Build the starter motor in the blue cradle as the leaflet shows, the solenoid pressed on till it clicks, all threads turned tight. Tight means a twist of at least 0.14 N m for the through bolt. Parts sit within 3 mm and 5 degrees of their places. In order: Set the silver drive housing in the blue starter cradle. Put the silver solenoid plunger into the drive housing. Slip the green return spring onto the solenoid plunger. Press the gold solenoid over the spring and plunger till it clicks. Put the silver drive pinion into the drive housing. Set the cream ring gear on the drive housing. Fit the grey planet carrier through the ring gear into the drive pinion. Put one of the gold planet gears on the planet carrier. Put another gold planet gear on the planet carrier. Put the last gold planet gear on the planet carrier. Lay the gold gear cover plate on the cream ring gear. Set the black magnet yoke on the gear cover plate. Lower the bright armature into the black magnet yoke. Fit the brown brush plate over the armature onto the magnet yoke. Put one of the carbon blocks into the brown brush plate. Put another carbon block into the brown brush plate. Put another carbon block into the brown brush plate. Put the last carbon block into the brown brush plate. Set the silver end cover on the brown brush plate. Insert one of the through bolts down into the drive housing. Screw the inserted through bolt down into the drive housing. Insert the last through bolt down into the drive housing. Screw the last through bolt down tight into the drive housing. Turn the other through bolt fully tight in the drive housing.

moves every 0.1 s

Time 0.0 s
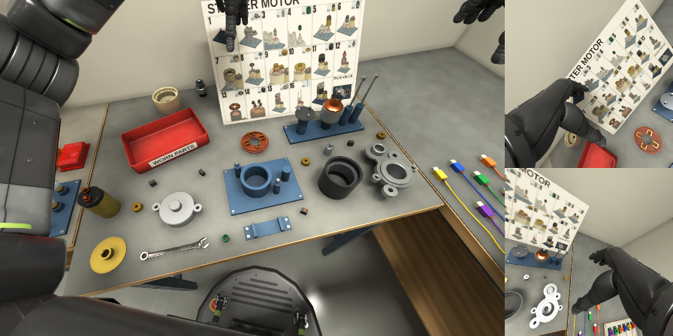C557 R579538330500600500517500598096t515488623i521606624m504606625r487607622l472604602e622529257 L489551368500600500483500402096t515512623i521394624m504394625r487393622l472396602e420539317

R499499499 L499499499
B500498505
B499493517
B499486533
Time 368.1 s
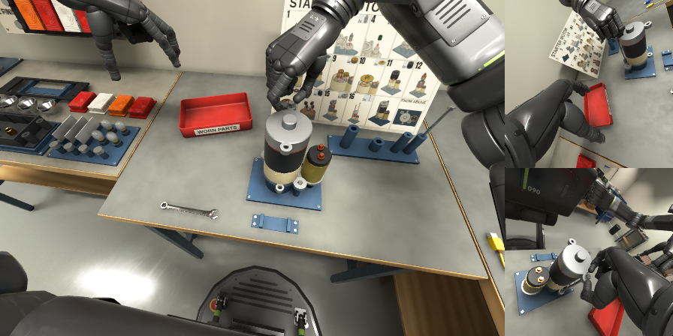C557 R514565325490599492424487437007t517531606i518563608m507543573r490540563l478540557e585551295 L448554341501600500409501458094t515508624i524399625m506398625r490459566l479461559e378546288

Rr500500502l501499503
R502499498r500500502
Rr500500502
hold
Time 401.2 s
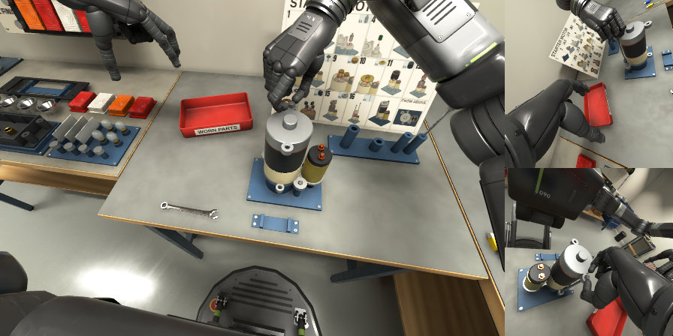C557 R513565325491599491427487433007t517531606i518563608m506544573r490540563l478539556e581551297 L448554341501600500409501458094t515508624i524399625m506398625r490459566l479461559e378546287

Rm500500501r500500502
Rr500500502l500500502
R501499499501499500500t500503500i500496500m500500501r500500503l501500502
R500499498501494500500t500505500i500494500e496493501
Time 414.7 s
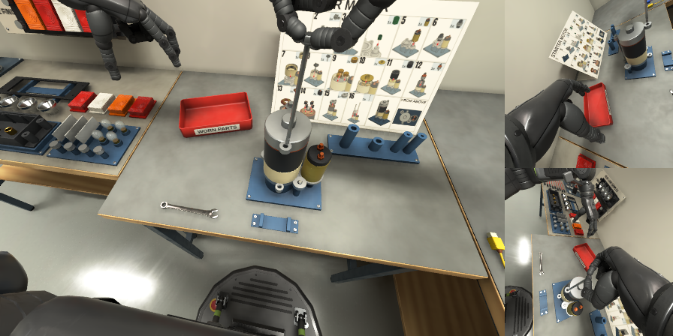C557 R511528302489599494433497574001t518534607i519556608m507544568r490541561l479540555e603516275 L448554342501600500409501458094t515508624i524399625m506398625r490459566l479461559e378546288

hold
hold
hold
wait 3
R500500499
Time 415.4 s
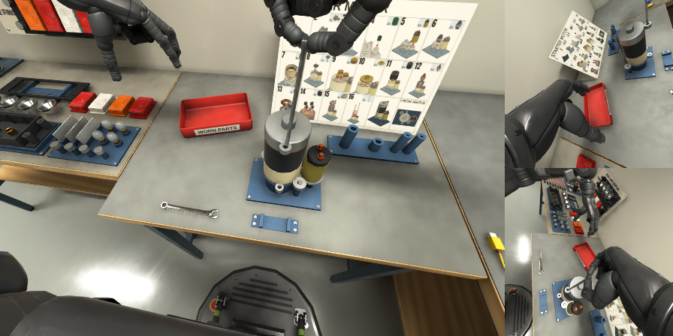C557 R510529302490599494433498574001t518534607i519556608m507544568r490541561l479540555e602515274 L448554342501600500409501458094t515508624i524399625m506398625r490459566l479461559e378546288

hold
hold
hold
R501498498499499500500
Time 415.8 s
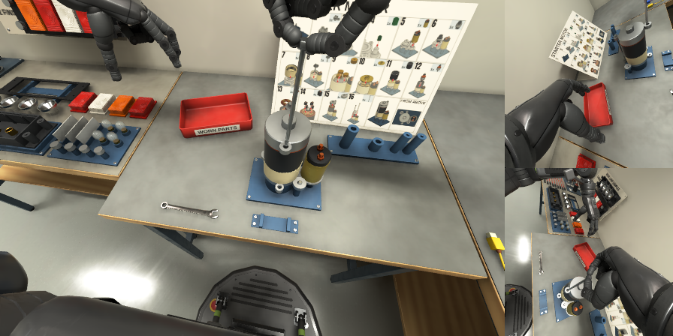C557 R510529302490599494433498574001t518534607i519556608m507544568r490541561l479540555e602515275 L448554342501600500409501458094t515508624i524399625m506398625r490459566l479461559e378546288

hold
R501498498
hold
hold
R501501498501501501500
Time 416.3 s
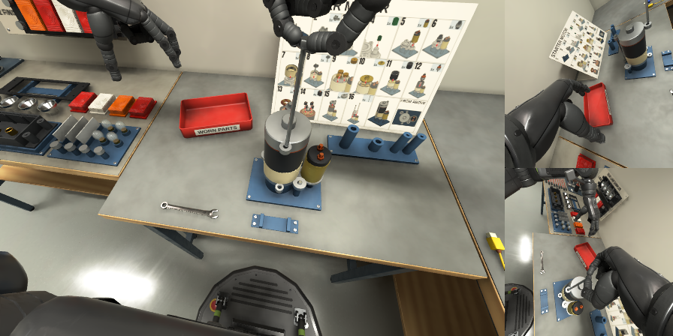C557 R510529302490599493432498573001t518534607i519556608m507544568r490541561l479540555e602515275 L448554342501600500409501458094t515508624i524399625m506398625r490459566l479461559e378546288

R501503498
R502503499
hold
R501499499
hold
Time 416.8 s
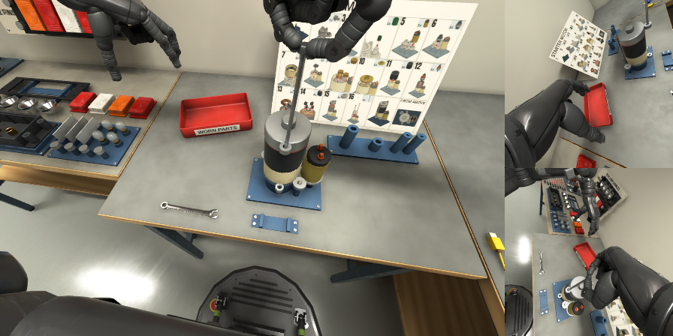C557 R510530302489599494433498574001t518534607i519556608m507544568r490541561l479540555e602516275 L448554342501600500409501458094t515508624i524399625m506398625r490459566l479461559e378546288

hold
R500505498
R500512498501500499500
R500520499
R501525499
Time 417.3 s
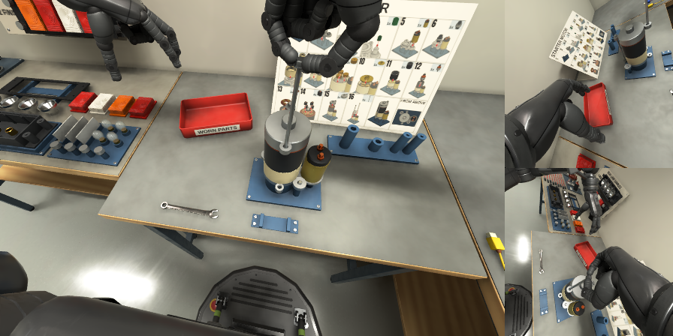C557 R510533302490599494432498574001t518534607i519556608m507544568r490541561l479540555e603518275 L448554342501600500409501458094t515508624i524399625m506398625r490459566l479461559e378546288

R501529499
R501530499500500500500
R501530499e506511500
R501530498e505511500
